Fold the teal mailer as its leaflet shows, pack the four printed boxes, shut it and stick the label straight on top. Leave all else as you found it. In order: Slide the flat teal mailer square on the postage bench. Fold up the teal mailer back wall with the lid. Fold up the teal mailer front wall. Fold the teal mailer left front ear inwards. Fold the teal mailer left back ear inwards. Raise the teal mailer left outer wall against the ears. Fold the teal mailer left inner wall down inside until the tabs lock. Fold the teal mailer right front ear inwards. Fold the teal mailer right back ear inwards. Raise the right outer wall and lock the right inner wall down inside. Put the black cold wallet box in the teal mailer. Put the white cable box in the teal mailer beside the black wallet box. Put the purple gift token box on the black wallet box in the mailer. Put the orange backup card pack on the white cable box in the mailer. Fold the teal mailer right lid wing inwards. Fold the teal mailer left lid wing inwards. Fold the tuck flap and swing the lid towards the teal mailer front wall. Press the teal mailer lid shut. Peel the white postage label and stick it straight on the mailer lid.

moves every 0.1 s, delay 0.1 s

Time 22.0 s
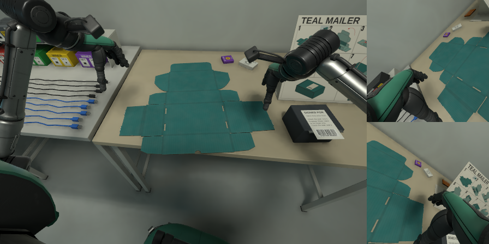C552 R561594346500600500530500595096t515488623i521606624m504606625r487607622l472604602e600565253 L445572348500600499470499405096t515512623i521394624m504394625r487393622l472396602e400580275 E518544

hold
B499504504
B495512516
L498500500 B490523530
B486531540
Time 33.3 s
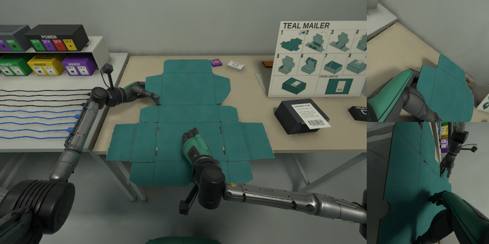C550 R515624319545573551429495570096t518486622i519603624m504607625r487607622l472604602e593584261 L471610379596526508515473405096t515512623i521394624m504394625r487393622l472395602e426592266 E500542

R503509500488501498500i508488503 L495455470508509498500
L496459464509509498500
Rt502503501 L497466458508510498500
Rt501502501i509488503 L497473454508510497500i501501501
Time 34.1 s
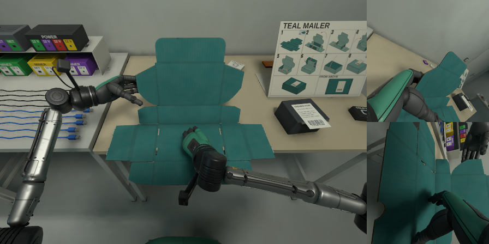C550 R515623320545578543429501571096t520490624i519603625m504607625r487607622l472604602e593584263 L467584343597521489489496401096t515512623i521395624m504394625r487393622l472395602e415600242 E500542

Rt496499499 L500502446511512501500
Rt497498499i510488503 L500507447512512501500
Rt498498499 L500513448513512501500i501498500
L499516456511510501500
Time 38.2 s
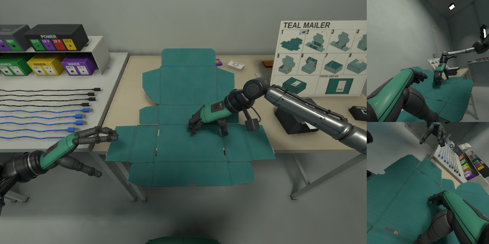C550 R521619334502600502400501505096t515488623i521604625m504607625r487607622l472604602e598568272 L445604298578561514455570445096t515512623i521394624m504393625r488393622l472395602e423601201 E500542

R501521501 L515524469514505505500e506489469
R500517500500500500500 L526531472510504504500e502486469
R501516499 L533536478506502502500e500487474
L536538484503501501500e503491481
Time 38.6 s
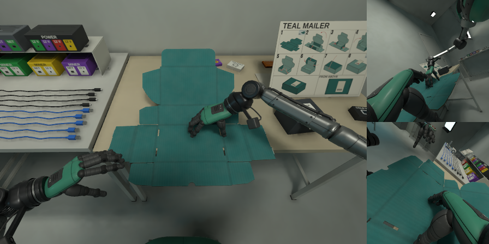C550 R521624336498600501400498502096t515487623i521604625m505606624r487607622l472604602e597570274 L453615286574563522447576461096t515512623i521394624m504393625r488393622l472395602e424596190 E500542

Rm499501502 L538538487502501500500e503494487
L539537487e504496491
Rm498501502 L538537486501501500500e503497494
Rt501502501 L538537487e505500498
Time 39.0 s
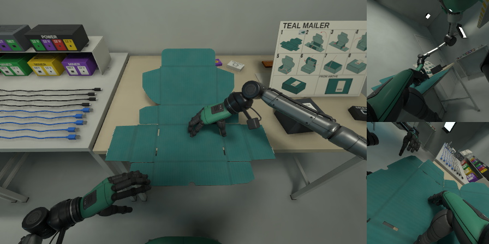C550 R521624336497600501400497502096t515486623i521604625m505605624r487607622l472604602e597570273 L470631279575563523447577464096t515512623i521394624m504393625r488393622l472395602e426594185 E500542

R501515499m497502502 L538538490502500500500e504503503
Rt501503501 L535537497e504508510
L523530519
L511519538
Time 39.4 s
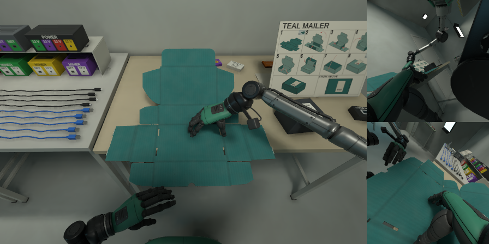C550 R521624336497600501400497502096t515487623i521604625m505605625r487607622l472604602e597570273 L485646276575561525447578467096t515512623i521394624m504393625r488393622l473393600e429597190 E500542

Rm498503502 L504494530499500501500l497503502
Rt502503501 L501471512499501503500l495499500
L498461501498502509500l494497499
L496458502498502513500r497492498l498499499
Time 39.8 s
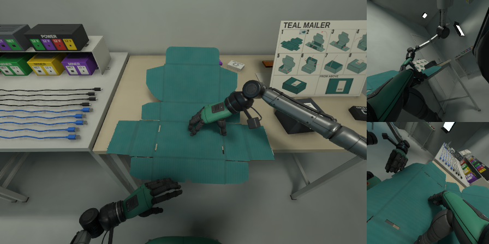C550 R521624336497600502400497503096t514487623i521604625m500607626r487607622l472604602e597570273 L487643283573564524444576467096t515512623i521394624m504393625r491401623l473397603e425597191 E500542

Rt503503501m502501501 L495458510499502515500r497489498
Rm503501501 L495459518499502516500r495487497l501499499
Rt504503501m505500501 L496463527499501515500r493485497
Rm504499501 L497469532498500514500r493489497
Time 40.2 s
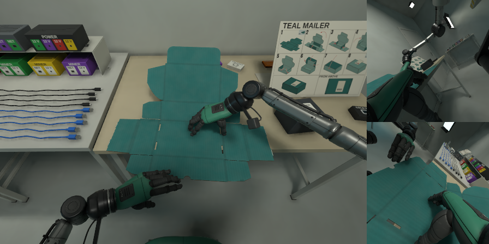C550 R522624336497600502400497503096t514487623i521604625m500609625r487607622l472604602e597570273 L484627287558579521427561469096t515512623i521394624m504393625r490394622l473399604e413594196 E500542

Rt504503501m505498501 L497478535497500512500r498500500
Rm505497501 L497486537496500511500r501504501
Rt504504501m506497501 L497497539496500510500
Rm506496501 L497506537496499510500
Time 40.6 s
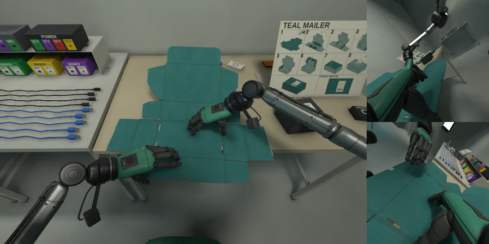C550 R521624336498600502400498503096t514487623i521604625m501609625r487607622l472604602e597569273 L483619301543589516417546467096t519515622i521394624m504393625r487392621l473399604e408598215 E500542

Rm507495502 L499505526t493495502
L501501508t490491503
Rt504506502m507493503 L501497481503501494500t489490504
Rt503507502i500502499m506492503 L502496460506502488500t488488504
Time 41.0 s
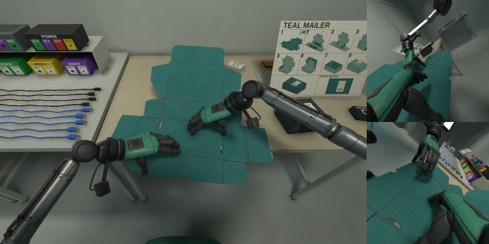C550 R521624336498600502400498503096t515487622i521604625m503610624r487607622l472604602e597569273 L482621307537592514415539464096t523519621i521394624m504393625r488393621l473399604e408598218 E500542

Rm505491503 L500507450506502486500t490490502e503486437
Rt503506501m503490503 L495518454504502489500t497498500
Rt503505501i500503499 L482516471501504499500t502503499
Ri500504499m501489503 L468508489499507510500t504505499
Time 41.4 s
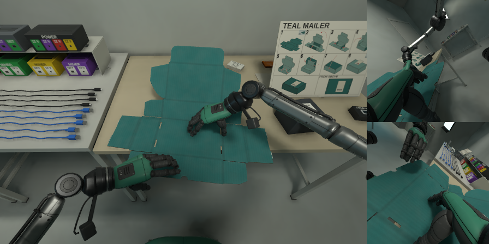C550 R521624336498600502400498503096t515487622i521603625m507610625r487607622l472604602e597570273 L481624288551584519422555470096t511508624i521394624m504393625r488393621l473399604e407592197 E500542

Rm501488503 L462502500498508516500
Ri500501500 L462501502497508518500
Rm500487502 L462501502497508518500
L465500502498508517500
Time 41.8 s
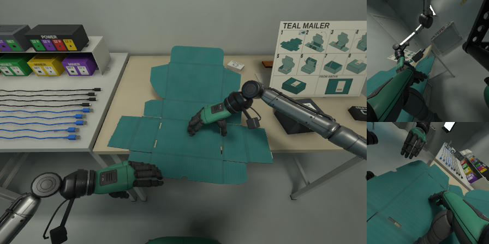C550 R521624336498600501400497502096t515487622i521606624m507609625r487607622l472604602e597570273 L464626287533594512409534478096t515512623i521394624m504393625r488393621l473398604e395585203 E500542

Rm499487503 L478500502498505511500
Rm499486503
Rm498486503
L500500501500500500500
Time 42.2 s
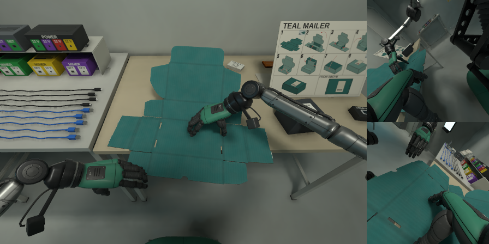C550 R521624336498600501400498502096t515486622i521604625m506609625r487607622l472604602e597570273 L456626287521597508404522483096t515512623i521394624m504393625r488393621l473398604e391582206 E500542

Rm498485503
Rm498485503
hold
Rm498484503
hold
Rm498484503
Rm498484503
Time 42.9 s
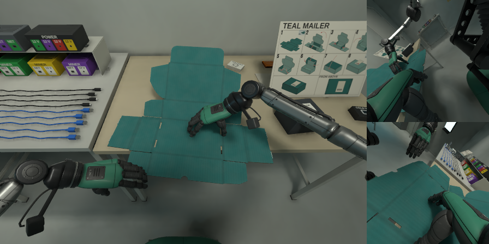C550 R521624336497600501400497501096t515486622i521604625m505608625r487607622l472604602e597570273 L456626287521597508404522483096t515512623i521394624m504393625r488393621l473398604e391582206 E500542

Rt504505501 L501501502
Rm498483503
hold
hold
Rt504505501
hold
hold
hold
Rm498483503
hold
hold
hold
Rm498483502
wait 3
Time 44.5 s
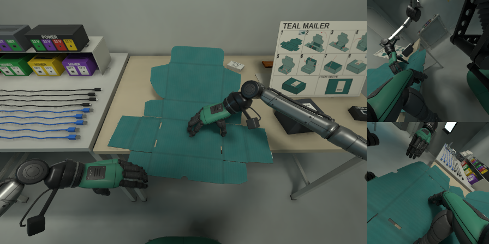C550 R521624336497600501400497501096t515487622i521604625m504606625r487607622l472604602e597570274 L456626287521597508404522483096t515512623i521394624m504393625r488393621l473398604e391582206 E500542

hold
hold
hold
hold
Rt503505501
hold
Rm499484502
hold
hold
hold
Rt502504501
hold
hold
Rt502505501
hold
hold
hold
Rm499484503
hold
hold
hold
hold
hold
hold
hold
hold
hold
hold
hold
hold
Rm499484502
hold
hold
hold
Rt503504501
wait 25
Rm500485503
hold
hold
Rm499485503
Rt503504501
hold
Rm499485502
hold
hold
Rm498485502
hold
hold
hold
hold
hold
hold
hold
hold
hold
hold
hold
hold
hold
Rm499486502
hold
hold
hold
hold
hold
hold
hold
hold
hold
hold
hold
L508508497500499492500
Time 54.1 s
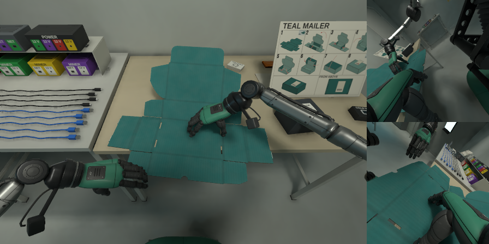C550 R521624336497600501400497501096t516487622i521604625m504606625r487607622l472604602e597570274 L456626287521597508404522483096t515512623i521394624m504393625r488393621l473398604e391582206 E500542

L515516492500498485500
Rm498486503 L518520490500497482500
L519520490499497482500
L519521490499497482500
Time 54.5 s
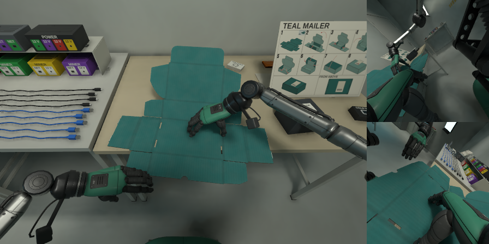C550 R521624336497600501400497501096t516487622i521604625m504606625r487607622l472604602e597570274 L463632284541591510411542480096t515512623i521394624m504393625r488393621l473398604e400587198 E500542

L519521490500497482500
L519520490500497482500
L519521490499497482500
L518523492499497482500
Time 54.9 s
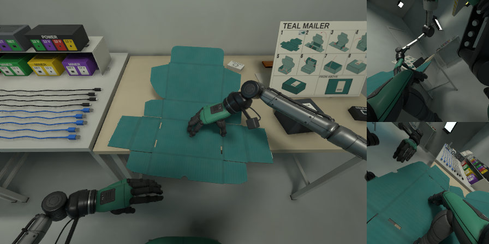C550 R521624336497600501400497501096t516487622i521604625m504607625r487607622l472604602e597570274 L472640279563577512427564477096t515512623i521394624m504393625r488393621l473398604e412593194 E500542

L518525497499497483500
L514529514500498489500
L510531531
L506519544500500499500
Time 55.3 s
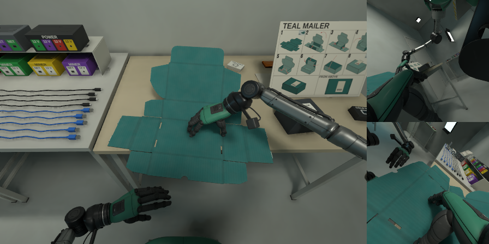C550 R521624336497600501400497501096t515488622i521604625m504607625r487607622l472604602e596570274 L479651281577562515442578474096t515512623i521394624m504393625r488393621l473398604e422601203 E500542

L505501544
L502480524499500501500
L500467501499500503500
L497460491500501507500
